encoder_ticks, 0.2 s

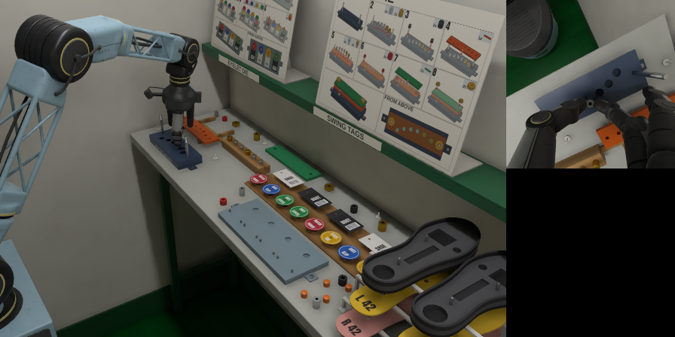R joints -9 30 19 83 -3 70 -30, 710 292 58, -7 8 -99, 55 83 3, 10, tips 0 -19 175, 30 98 175, 0 15 177, -30 98 175. Torso joints 259. Base. Camera 68 -1015 783, 50 70 -51, 81 -58 -1
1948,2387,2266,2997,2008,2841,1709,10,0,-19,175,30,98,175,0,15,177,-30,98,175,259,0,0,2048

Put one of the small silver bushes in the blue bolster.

1948,2388,2266,2997,2008,2841,1710,0,0,-14,174,30,98,176,0,8,175,-30,98,176,259,0,0,2048
